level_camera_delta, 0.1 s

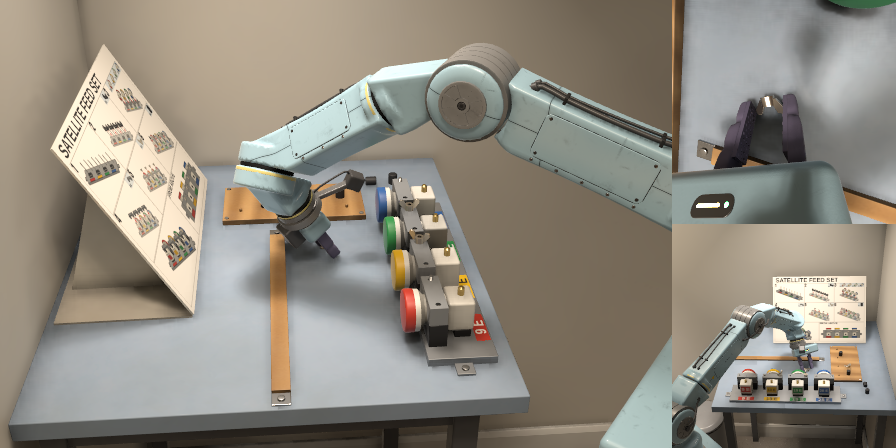R -12 676 1112, 45 85 28, 52 1 -86, 29. Base. Camera 692, 0 49 87, 100 1 0

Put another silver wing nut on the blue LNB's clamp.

R502468502501501503492 B500500500
